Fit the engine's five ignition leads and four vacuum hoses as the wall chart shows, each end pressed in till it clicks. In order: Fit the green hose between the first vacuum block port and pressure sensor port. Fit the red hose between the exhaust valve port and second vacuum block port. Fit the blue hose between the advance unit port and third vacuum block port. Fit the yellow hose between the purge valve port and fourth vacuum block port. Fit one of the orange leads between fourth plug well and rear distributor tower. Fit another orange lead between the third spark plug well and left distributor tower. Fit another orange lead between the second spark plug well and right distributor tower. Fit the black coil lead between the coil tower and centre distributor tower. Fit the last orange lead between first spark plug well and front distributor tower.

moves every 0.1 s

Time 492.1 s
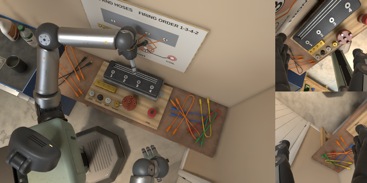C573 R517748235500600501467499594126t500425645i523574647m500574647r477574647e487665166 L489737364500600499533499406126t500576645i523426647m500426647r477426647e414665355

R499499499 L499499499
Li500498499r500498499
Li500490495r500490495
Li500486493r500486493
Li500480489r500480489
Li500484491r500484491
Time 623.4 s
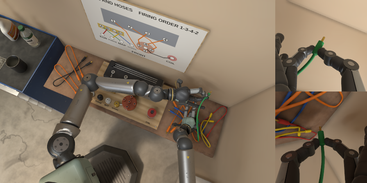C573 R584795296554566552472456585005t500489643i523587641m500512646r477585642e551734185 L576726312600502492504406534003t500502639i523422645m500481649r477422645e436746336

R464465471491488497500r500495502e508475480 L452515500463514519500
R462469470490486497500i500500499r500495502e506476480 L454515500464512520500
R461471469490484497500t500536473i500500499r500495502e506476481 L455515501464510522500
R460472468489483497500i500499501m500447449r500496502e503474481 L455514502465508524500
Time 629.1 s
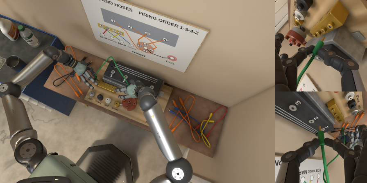C573 R489759337464581547418497442005t500489643i523578645m500512646r477578645e537700230 L432794363569566471497543590003t500502639i523422645m500481649r477422645e337738322

R500499499 L501504499
L501510498501500501500
Rt500536475m500447447 L501513497
L500511497
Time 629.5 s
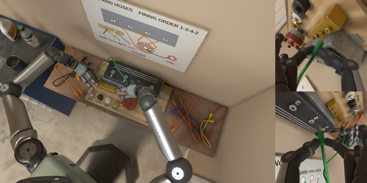C573 R489760337464581547418497442005t500489643i523578645m500512646r477578645e537700231 L432798363569567472496542590003t500502639i523422645m500481649r477422645e338739322

L500506498
hold
hold
hold
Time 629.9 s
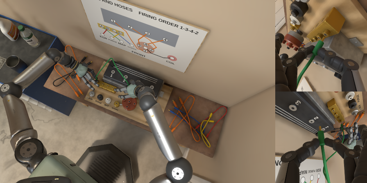C573 R489759337464581547418497443005t500489643i523578645m500512646r477578645e537700231 L432800363569567472496542590003t500502639i523422645m500481649r477422645e338739322

L501500498501500503500
L501502497502500505500
L501503497502500504500
L500504498
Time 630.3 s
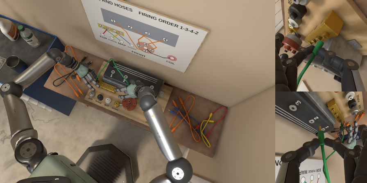C573 R489759337464581547418497443005t500489643i523578645m500512646r477578645e537700231 L432801363565571473494540591003t500502639i523422645m500481649r477422645e338739322

L500505499
L500506499
hold
hold
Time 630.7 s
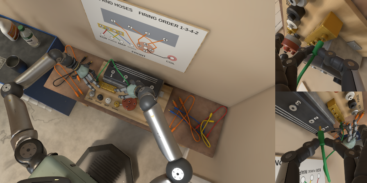C573 R489759337464581547418498443005t500489643i523578645m500512646r477578645e537700231 L432803363566571473494540591003t500502639i523422645m500481649r477422645e339740323

hold
hold
hold
L500501499
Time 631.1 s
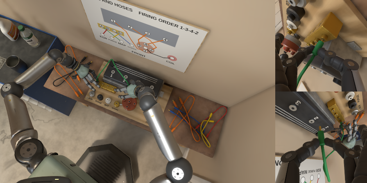C573 R489759337464581547418497443005t500489643i523578645m500512646r477578645e537700231 L432803363566571473494540591003t500502639i523422645m500481649r477422645e339740323

L501504499
L500508499
L499513499
L499516499
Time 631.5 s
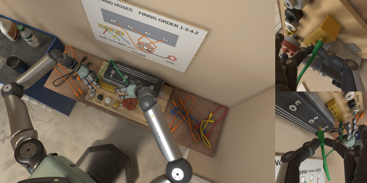C573 R489759337464581547418498443005t500489643i523578645m500512646r477578645e537700231 L432805363566570473494540591002t500501638i523422645m500481649r477422645e339740323

L499515499
Lt500476483m500562443
L499513497
hold
L499511496
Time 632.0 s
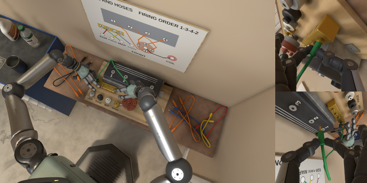C573 R489759337464581547418498443005t500489643i523578645m500512646r477578645e537700231 L432806364567570473495540591001t500498636i523422645m500479649r477422645e340741323

Rt500535476m500447446 L500505496
L500500496
L500499496
hold
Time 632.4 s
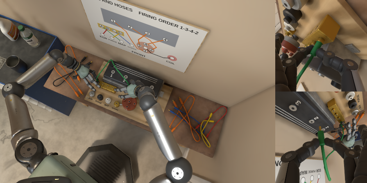C573 R489760337464581547418497442005t500489643i523578645m500512646r477578645e537700231 L432806364566570473494541591002t500499637i523422645m500480649r477422645e339741323

hold
Lt500488492m500541478
Lt500499500m500501500
Lt500501500m500499500
L501500497
Lt500501500m500501499
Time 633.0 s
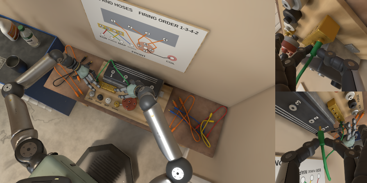C573 R488759337464581547418498442005t500489643i523578645m500512646r477578645e537700231 L432806364566571473494540591007t500501637i523422645m500477650r477422645e339741323

Lt500501500m500501499
Lt500506501i500498499m500497499r500498499
Lt500516505i500488494m500498498r500487493
Lt500523507i500483491m500500497r500486492
Lt500521507i500486492m500502498r500486492
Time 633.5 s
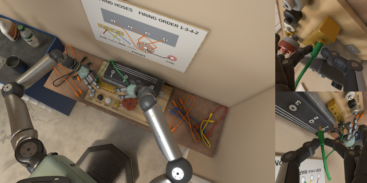C573 R489759337464581547418497443005t500489643i523578645m500512646r477578645e537700230 L432806363565571473494540591019t500512641i523413640m500475648r477413641e339741323

Lt500511504i500487491m500503499r500487491
Lt500504502i500491493r500489492
L493495501i500492494m500502500
L481489507m500502500r500496496
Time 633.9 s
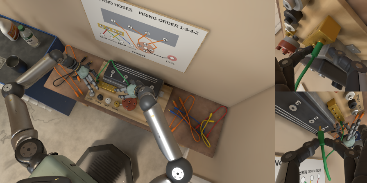C573 R489759337464581547418497443005t500489643i523578645m500512646r477578645e537700230 L431805363565571473494540591029t500523645i523400631m500477647r477400632e339740323

L475475510i500498498r500497497
L479458508i500498498m500504499r500496497
L487444503502502499500r500497498e497475501
L495438500506506497500i500497497m500501500r500497497e498469501
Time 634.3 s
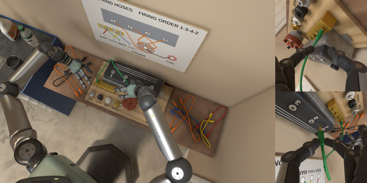C573 R488759337464581547418498442005t500489643i523578645m500512646r477578645e537700230 L423790367566570473495539592026t500523645i523400631m500479647r477398630e336733322

L503436497515512493500e496472497
L511441493524519488500e493481495
R494503497 L519446490530523486500r500497497
R483510495 L526452488532523486500r500497497
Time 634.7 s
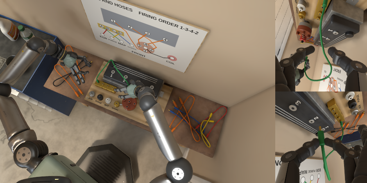C573 R488760337464581547418497443005t500489643i523578645m500512646r477578645e537700231 L427764365570568479523507597026t500523645i523400631m500479647r477400632e332724319

R473515493 L528460487528519488500
R465519492 L525467488521514492500
R460523490 L518476491514509495500r500497498
R458525489t500535477m500447445 L508489496
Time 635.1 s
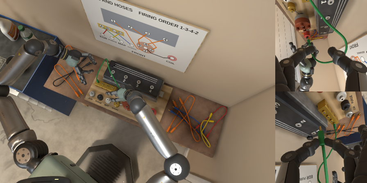C573 R474768334465581547418498443005t500489643i523578645m500512646r477578645e535704234 L437750361575565485542472586026t500523645i523400631m500479647r477400632e332722319

R455528489 L501497498501501499500r500496497
R457529490501500501500 Lr500498498
R461532490e487517517 L500500498
R470533491e488517515
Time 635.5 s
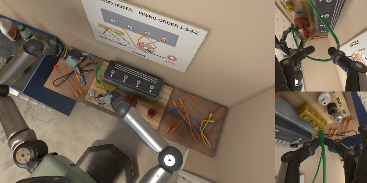C573 R455782331464580547418498443005t500489644i523578645m500512645r477578645e530711241 L437750361575564484543471585026t500523645i523400631m500479647r477399630e332722319

R482531494e491519512 Lr500498498
R493531496e495519508
R499522498
R500510498
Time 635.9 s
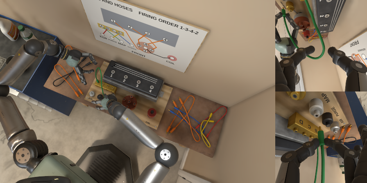C573 R451795329464580547418497443005t500489644i523578645m500512645r477578645e528718245 L437750361575564484543471586026t500523645i523400631m500479647r477399631e332722319

R500501499
hold
hold
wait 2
R501498499
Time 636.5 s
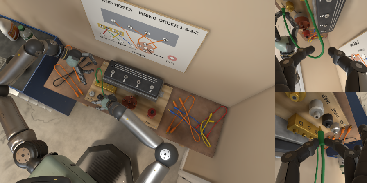C573 R450795330464580548418497442005t500489644i523578645m500512645r477578645e528719245 L437750361575564484543471586026t500523645i523400631m500479647r477399631e332722319

hold
hold
R501499498
hold
R500500499
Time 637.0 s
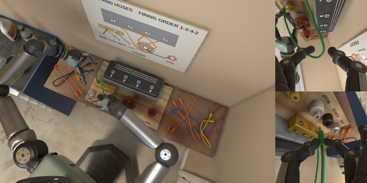C573 R451795330464580548418498443005t500489644i523578645m500512645r477578645e529718244 L437750361575564484543471586026t500523645i523400631m500479647r477399631e332722319

R501505500500500502500
R503510501501500503500
R504512501
R502511500
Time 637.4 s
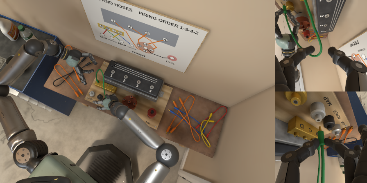C573 R452799331462579548418496442005t500489644i523578645m500512645r477578645e530722244 L437750361575564484543471586026t500523645i523400631m500479647r477399631e332722319

R501507499
hold
hold
hold
R499500499
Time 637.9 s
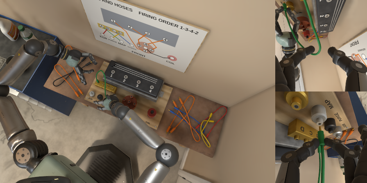C573 R452801331462579548418496443005t500489644i523578645m500512645r477578645e530723244 L437750361575564484543471586026t500523645i523400631m500479647r477399631e332722319

R499502500
R499504500
R500505499
R500506498
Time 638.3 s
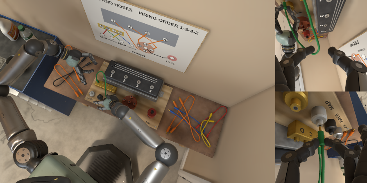C573 R452803331462579548418496442005t500489644i523578645m500512645r477578645e529725245 L437750361575564484543471586026t500523645i523400631m500479647r477399631e332722319

R500506498
hold
R500501498499500500500
hold
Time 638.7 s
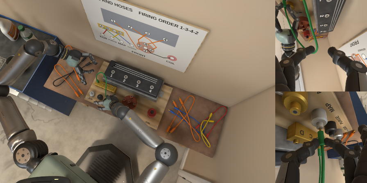C573 R452804331462579548418496443005t500489644i523578645m500512645r477578645e529726245 L437750361575564484543471586026t500523645i523400631m500479647r477399631e332722319

hold
R500501499
R500502500
R500507499
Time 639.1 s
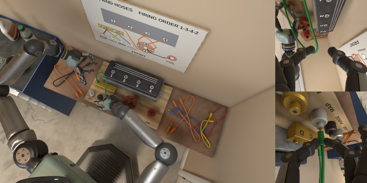C573 R451804331462579548418495443005t500489644i523578645m500512645r477578645e529726245 L437750361575564484543471586026t500523645i523400631m500479647r477399631e332722319

R500512498
R501514498
R501517497 L500499499
R500513498
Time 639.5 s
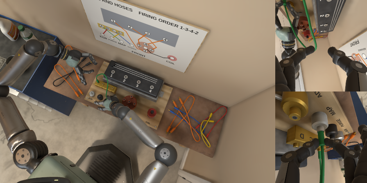C573 R452807331462579549418496443005t500489643i523578645m500512645r477578645e529728245 L437749361575564485543471585026t500523645i523400631m500479647r477399631e332722319

Rt500537472m500448452
hold
R500511498
R500506498
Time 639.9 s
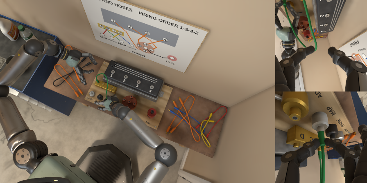C573 R452807331461578549418495443005t500490643i523578645m500512645r477578645e529728245 L437750361575564484543471586026t500523645i523400631m500479647r477399631e332722319

R499501499
R499500499
hold
hold
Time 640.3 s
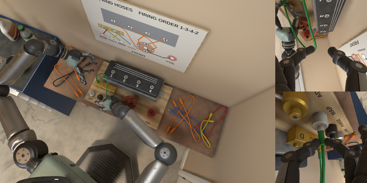C573 R452807331462579548418495443005t500490643i523578645m500512645r477578645e529728245 L437750361575564484543471586026t500523645i523400631m500479647r477399631e332722319

Rt500521489m500467481
Rt500501500m500499500
Rt500499500m500500501
hold
Rt500500499m500499499
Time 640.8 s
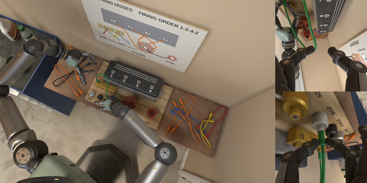C573 R452807331462579548418495443010t500488643i523578645m500515647r477578645e529728245 L437750361575564484543471586026t500523645i523400631m500479647r477399631e332722319

Rt500499500m500499499
Rt500495500i500502499m500503499r500502499
Rt500491501i500512494m500506500r500513493
Rt500489501i500514492m500507500r500517491
Rt500493501i500514492m500504500r500516490
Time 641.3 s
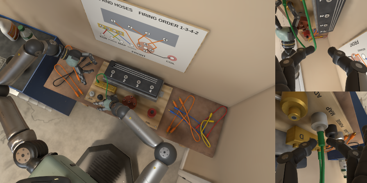C573 R451807331462579547418495442021t500481644i523586641m500519646r477588640e529728245 L437750361575564484543471586026t500523645i523400631m500479647r477399631e332722319

Rt500497501i500513491m500502501r500513491
Ri500510492r500505495
R505495493i500509493r500505496
R513489482r500505495e515490487
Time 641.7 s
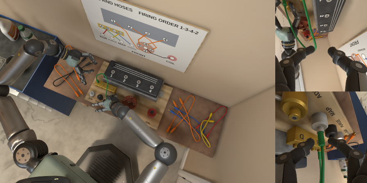C573 R452807330462579547418495442026t500477645i523599632m500521647r477598633e530727245 L437750361575564484543471586026t500523645i523400631m500479647r477399631e332722319

R517476478e519481482
R515459481r500502498
R510447487
R505441492501500500500r500502498
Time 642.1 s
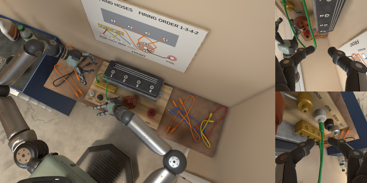C573 R458791323462579548418495443026t500478645i523603629m500521647r477599632e537717237 L437749361575564484543471585026t500523645i523400631m500479647r477399631e332723319

R503439495502501500500r500504496e503467488
R502439497502501500500e501466488
R502439497503501501500r500504496e499469488 L507499495
R501439497505501501500e499472487 L517498490
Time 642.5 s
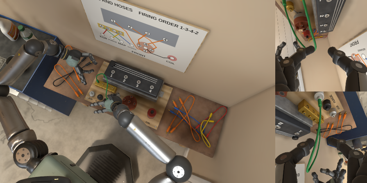C573 R459765322462577551417497444026t500478645i523603629m500521647r477599633e538703231 L438750361575564484543471586026t500523645i523400631m500479647r477399631e332722319

R501438498505502501500e498473487 L528496484
R501439498505502501500e496474488 L534495480
R500439498505502501500e495475488 L537495479
R500439499506502501500r500504496e494475488 L537495479
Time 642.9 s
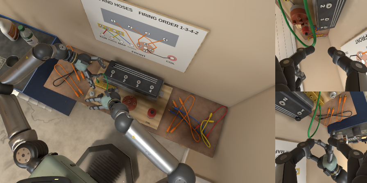C573 R459738321463572558416500446026t500478645i523603629m500521647r477598633e537691225 L452748354575564484543471586026t500523645i523400631m500479647r477399631e338722322

R500438499506502501500e493476488 L534495480
R500439499505502501500e491477489 L529496483
R500464498504501501500 L520497488
R499504498504501501500r500504496 L509498494
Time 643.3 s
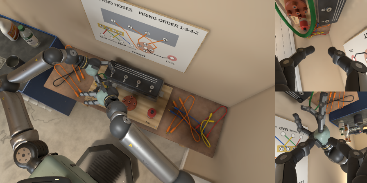C573 R459715321463567564415503448026t500478645i523603629m500521647r477598633e534682220 L464747347575564484543471586026t500523645i523400631m500479647r477399631e345721326

R500532499504501501500
R501538498503501501500r500506494
R501527497
R500512497
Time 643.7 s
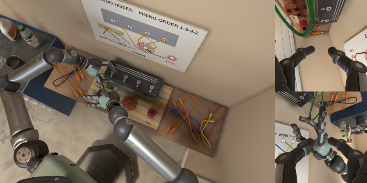C573 R459728322463564567414504450026t500478645i523603629m500521647r477599633e539690221 L465747347575564484543471586026t500523645i523400631m500479647r477399631e345721326

Rr500504496
hold
hold
B501501496
